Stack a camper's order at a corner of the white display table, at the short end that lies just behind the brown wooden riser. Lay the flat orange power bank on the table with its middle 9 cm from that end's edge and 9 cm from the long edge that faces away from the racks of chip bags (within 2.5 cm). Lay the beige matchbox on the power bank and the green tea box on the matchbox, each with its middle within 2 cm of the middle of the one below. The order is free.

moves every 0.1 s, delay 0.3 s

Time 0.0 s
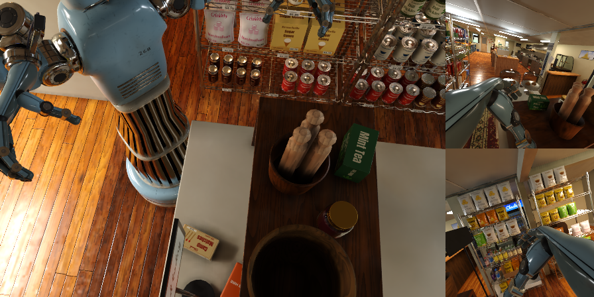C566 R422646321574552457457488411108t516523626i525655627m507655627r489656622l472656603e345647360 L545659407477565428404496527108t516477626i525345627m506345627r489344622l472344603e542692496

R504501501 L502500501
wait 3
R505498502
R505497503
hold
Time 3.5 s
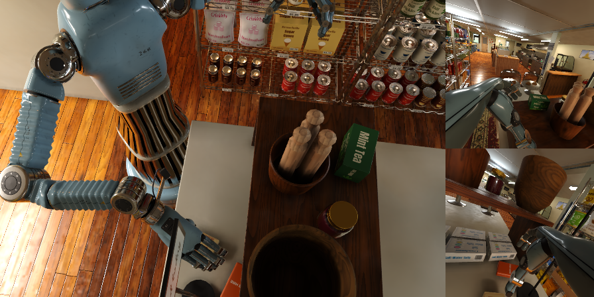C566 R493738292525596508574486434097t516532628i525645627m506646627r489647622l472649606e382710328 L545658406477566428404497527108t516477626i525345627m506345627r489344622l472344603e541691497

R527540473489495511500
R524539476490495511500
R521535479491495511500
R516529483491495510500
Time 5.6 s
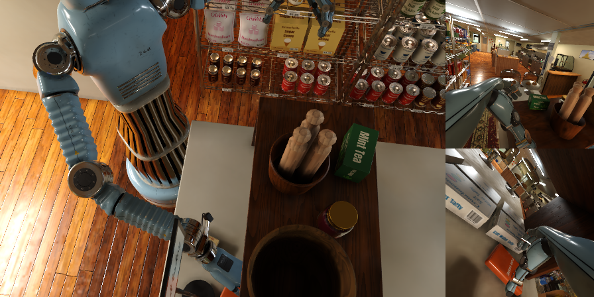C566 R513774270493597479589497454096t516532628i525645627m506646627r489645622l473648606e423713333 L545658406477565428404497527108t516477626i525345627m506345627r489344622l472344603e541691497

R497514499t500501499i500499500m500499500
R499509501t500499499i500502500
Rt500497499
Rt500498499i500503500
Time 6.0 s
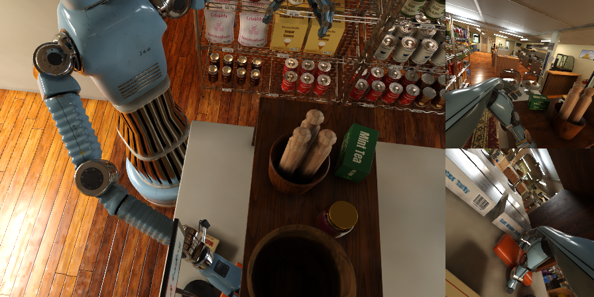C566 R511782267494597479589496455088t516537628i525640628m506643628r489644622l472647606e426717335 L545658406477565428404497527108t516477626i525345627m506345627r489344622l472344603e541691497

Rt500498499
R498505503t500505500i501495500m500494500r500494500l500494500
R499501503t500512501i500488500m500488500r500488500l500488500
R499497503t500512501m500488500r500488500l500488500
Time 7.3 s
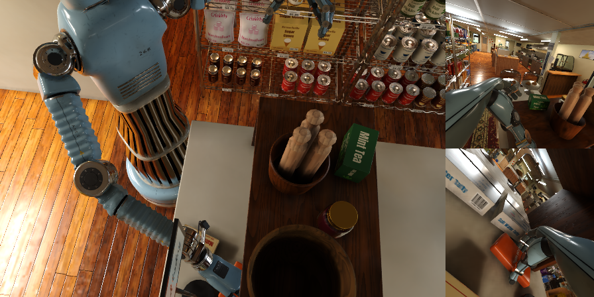C566 R511781267493597479589496454064t516551629i525631628m507631627r489627622l473631606e425716335 L545658406477566428404497527108t516477626i525345627m506345627r489344622l472344603e541691497

R500500504
R500495504
R500489505
R501484505
R501483506
R501489504
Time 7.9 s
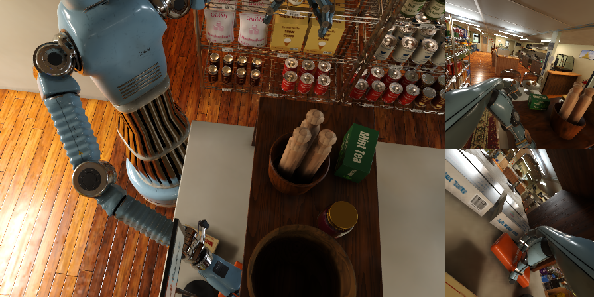C566 R511780267493597478589497454063t516551629i525631628m507631627r489626622l473628606e424716334 L545658406477566428404496527108t516477626i525345627m506345627r489344622l472344603e541691497

hold
R501501503
hold
hold
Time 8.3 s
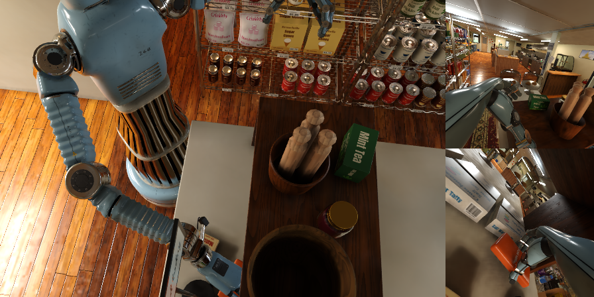C566 R511774268493597479589496454063t516551629i525631628m507631627r489626622l473628606e421714332 L545658406477565428404497528108t516477626i525345627m506345627r489344622l472344603e541691497

hold
hold
R501500503
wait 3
R501496518500495500500e474496491
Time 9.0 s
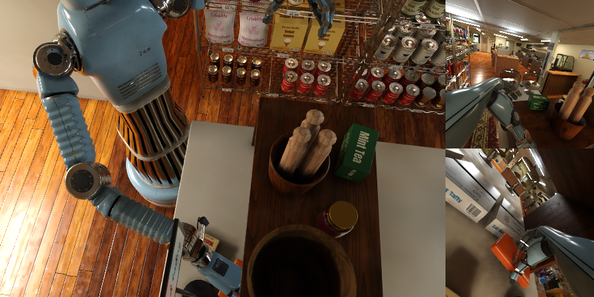C566 R511774268493597479589497454063t516551629i525631628m507631627r489626622l473628606e421713332 L545658406477566428404497527108t516477626i525345627m506345627r489344622l472344603e541691497

R501490535500489500500
R500488545500486501500
R499488550501485501500
R498489552501484501500
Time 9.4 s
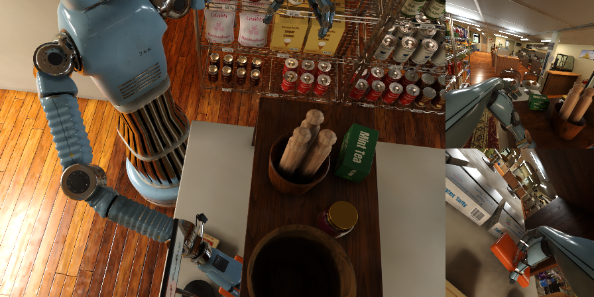C566 R511771274495597477592496462063t516551629i525631628m507631627r489626622l473628606e415712330 L545658406477566428404496528108t516477626i525345627m506345627r489344622l472344603e541691497

R498491553501484500500
R497495554502485501500
R496497554502485501500
R494500553501485501500
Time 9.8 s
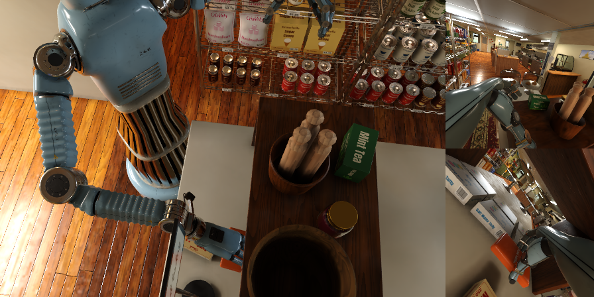C566 R510766293500597476598496481063t516551629i525631628m507631627r489626622l473628606e407711328 L545658406477565428404496528108t516477626i525345627m506345627r489344622l472344603e541691497

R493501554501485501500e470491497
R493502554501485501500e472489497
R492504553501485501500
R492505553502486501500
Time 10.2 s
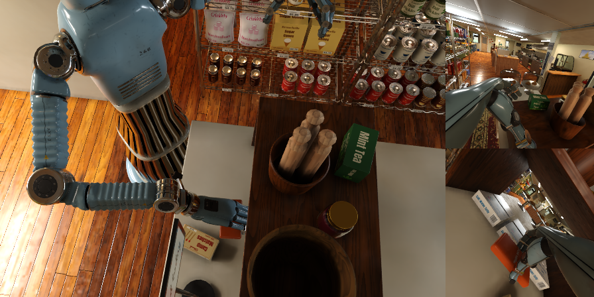C566 R507763315505597476600496503063t516551629i525631628m507631627r489626622l473628606e399711327 L545659406477565428404496528108t516477626i525345627m506345627r489344622l472344603e541691497

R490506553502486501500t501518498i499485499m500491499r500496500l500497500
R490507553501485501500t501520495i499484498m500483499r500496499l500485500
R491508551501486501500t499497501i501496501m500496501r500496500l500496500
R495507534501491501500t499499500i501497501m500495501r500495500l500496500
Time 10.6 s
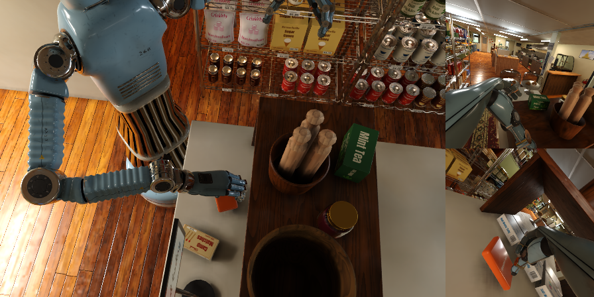C566 R503764337509597478597496523034t517568628i524615627m507623626r489623623l473628606e396710327 L545658406477565428404497528108t516477626i525345627m506345627r489344622l472344603e541691497

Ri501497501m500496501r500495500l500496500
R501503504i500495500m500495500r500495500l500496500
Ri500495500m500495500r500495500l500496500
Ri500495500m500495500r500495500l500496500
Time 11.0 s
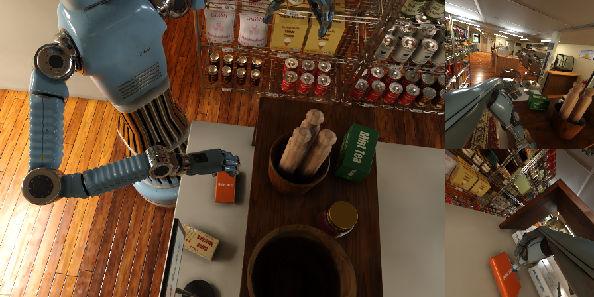C566 R500765353513597480592496538021t516572627i525607627m507614627r489617622l473620606e394713328 L545658406477565428404497528108t516477626i525345627m506345627r489344622l472344603e542691497

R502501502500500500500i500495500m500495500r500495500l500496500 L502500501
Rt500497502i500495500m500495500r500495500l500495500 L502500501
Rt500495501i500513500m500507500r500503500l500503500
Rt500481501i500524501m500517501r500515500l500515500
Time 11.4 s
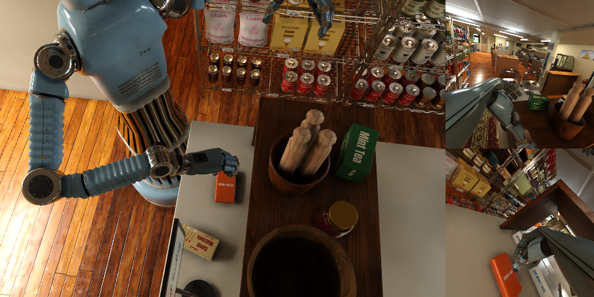C566 R499765354513597481592496538012t516574626i525600627m507606627r489611622l473613606e395712328 L545658406477565428404497527108t516477626i525345627m506345627r489344622l472344603e542691497

Rt500473501i499530502m500527501r500521501l500528500
Rt500468500i500531499m500531500r500530500l500529500
Rt500478500i500524498m500523499
Rm500514498r500515499
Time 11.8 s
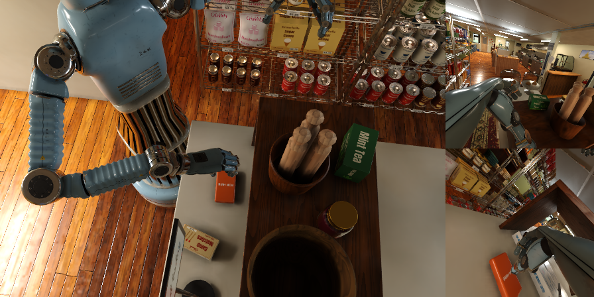C566 R500765353513597480592496538037t516563628i525616628m507617628r489618623l473622607e395713328 L545659406477566428404497527108t516477626i525345627m506345627r489344622l472344603e541691497

Rt500494499l500502500
Ri500502500l500503499
hold
hold
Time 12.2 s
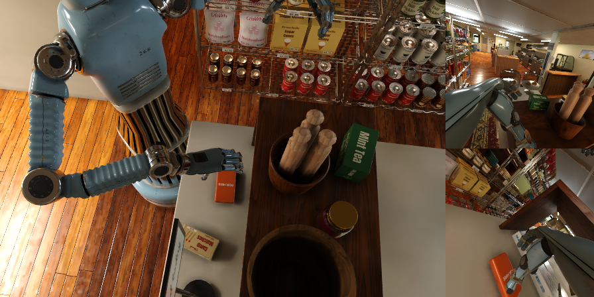C566 R500765353513597480592496538093t516535629i525645627m507645627r489645623l473646607e395713328 L545659406477566428404497527108t516477626i525345627m506345627r489344622l472344603e541691497

hold
hold
hold
R502503502
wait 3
R503504501500506501500
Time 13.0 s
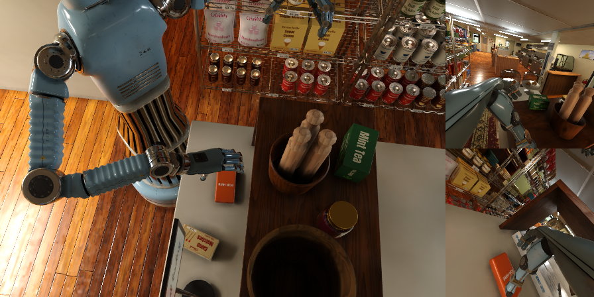C566 R500765353513597480592496538098t516532628i525646627m507646627r489646623l473649606e395713328 L545659406477565428404497527108t516477626i525345627m506345627r489344622l472344603e541691497

R505506499500512501500
R507507499500516501500
R508507497500518501500
R508507497499517500500
R507506497499516500500
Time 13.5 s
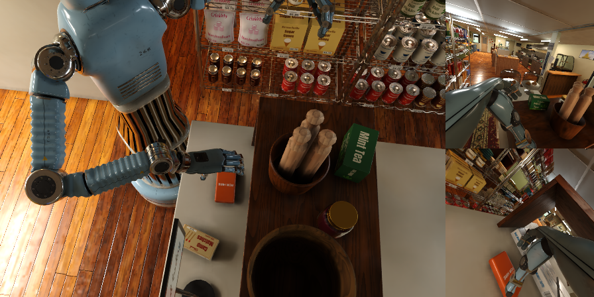C566 R500766353510597480596496529098t516532628i525646627m507646627r489646623l473649606e395717330 L545659406477566428404497528108t516477626i525345627m506345627r489344622l472344603e541691497

R507505497500515500500
R506505497500512500500
R504504498499507500500
hold
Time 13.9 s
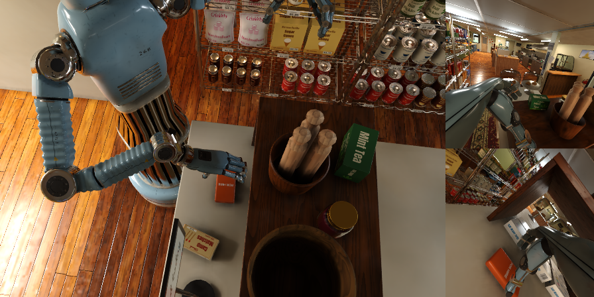C566 R503768351503597478600497501098t516532628i525646627m507646627r489647623l473649606e399731337 L545659406477566428404497527108t516477626i525345627m506345627r489344622l472344603e541691497

hold
hold
hold
hold
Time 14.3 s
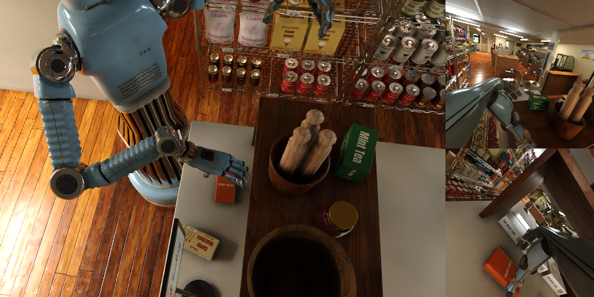C566 R503768351502597477600496492098t516532628i525646627m507646627r489647623l473649606e401733339 L545659406477566428404497527108t516477626i525345627m506345627r489344622l472344603e541691497

R503503500
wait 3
R502512495t500502499i500499500m500499500r500498500l500498500
R502523490t500504501i500497501m500498501
R501525488501501501500t500502499i500497500l500498500
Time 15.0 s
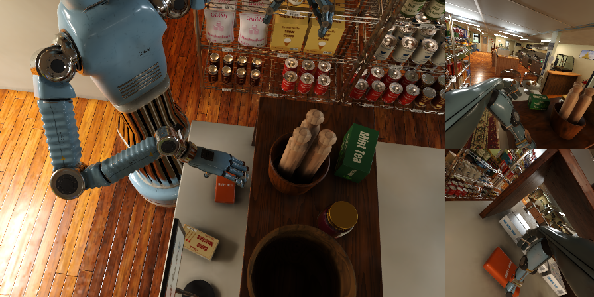C566 R504769351502597477600496492098t516532628i525646627m507646627r489647623l473649606e401733339 L545659406477565428404497527108t516477626i525345627m506345627r489344622l472344603e541691497

R501522489t500502500i500498501
R501519492t500506500i500495501m500497500
R501515495t500501500i500498500m500499500
R502508498t500503500i500496500m500498500
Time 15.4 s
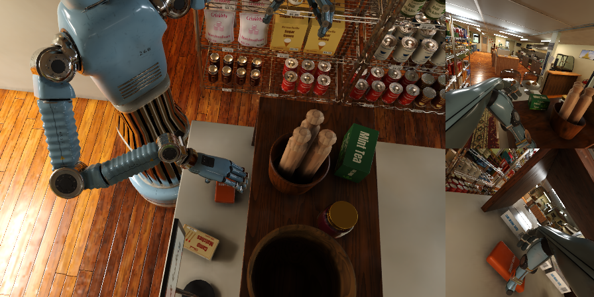C566 R504776347501597477600497492093t516534628i525644628m507644627r489645623l473647606e399735340 L545659406477565428404497527108t516477626i525345627m506345627r489344622l472344603e541691497

R502504499t500497499i500503499m500501500
Rt500498499
hold
Rt500502500i500495500m500495500r500496500l500495500
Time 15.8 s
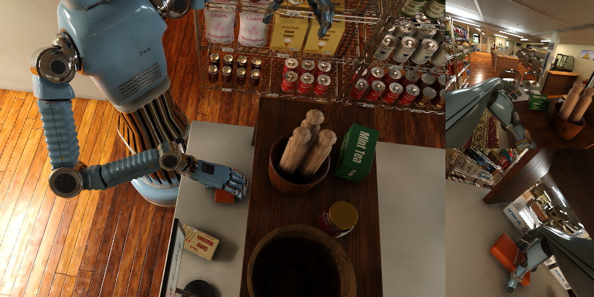C566 R503781345501597478600497491088t516537628i525640628m507642628r489645623l473646606e398736341 L545659406477565428404497528108t516477626i525345627m506345627r489344622l472344603e541691497

Ri500495500m500495500
Ri500495500m500495500r500496500l499495500
Rt500504500i500495500m500495500r500496500l499495500
Rt500504500i500495500m500495500r500496500l500495500
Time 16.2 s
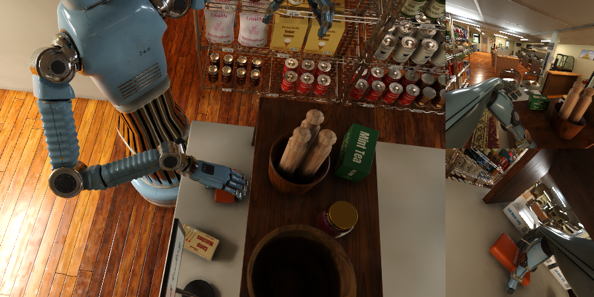C566 R503781344501597478600497491090t516535627i525641627m507642628r489644623l473645606e398736341 L545659406477565428404497527108t516477626i525345627m506345627r489344622l472344603e541691497

Rt500504500i500495500m500495500r500495500l500495500
Rt500505500i500499500m500495500r500495500l500495500
Rt500505500i500501500m500495500r500495500l500495500
Rt500505500m499500500r500495500l500495500
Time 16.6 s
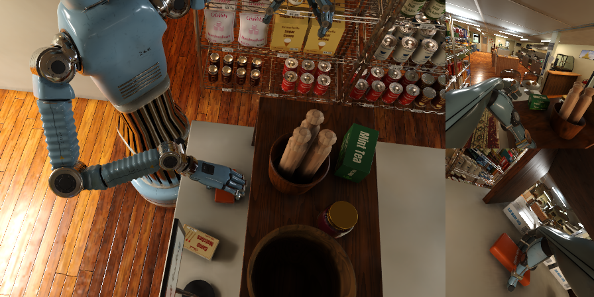C566 R503781344501597478600497491078t516540627i525634627m507635627r489638623l472637606e398736341 L545659406477565428404497527108t516477626i525345627m506345627r489344622l472344603e541691497

Rt500501500i500499500m500500499r500493500
Rt500506501i500493501m500497500l500499500
Rt500514501i499488501m500492500
R502501500t500520500i499485500m500490500
